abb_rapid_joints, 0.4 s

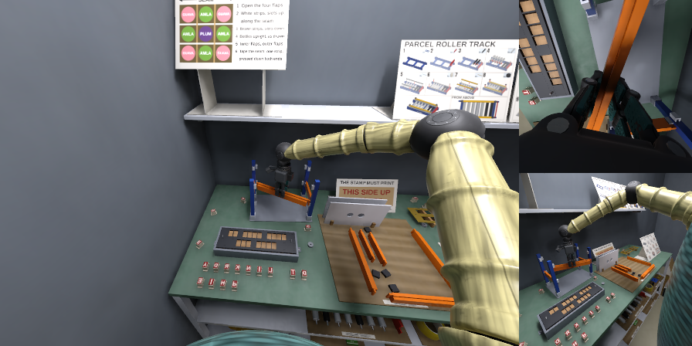R joints 111 20 52 87 115 63 -12, 819 -37 205, -1 0 -100, 92 -39 -1, 22. Torso joints 791. Base. Camera 138 8 806, 81 8 -58, 10 -100 0
MoveAbsJ [111.0,19.7,51.9,87.2,114.5,62.8,-12.5], vmax, fine, tool0;
g_MoveTo 21.7;
Set_torso [790.8];
Set_base [0.0,0.0,0.0];

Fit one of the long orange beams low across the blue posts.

MoveAbsJ [102.4,14.2,57.6,64.9,114.6,69.6,-48.1], vmax, fine, tool0;
g_MoveTo 8.8;
